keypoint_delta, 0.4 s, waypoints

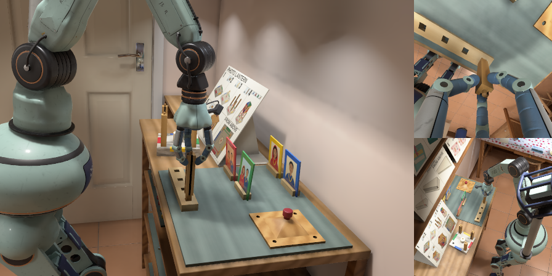R -17 386 870, 0 100 0, 26 0 -97, 16, tips 0 -15 145, 16 7 146, -15 7 147. Base. Camera 533, 2 35 94, 100 -6 0

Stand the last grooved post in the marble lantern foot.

R507459547504500487496501515t500505497i486496494m514496494
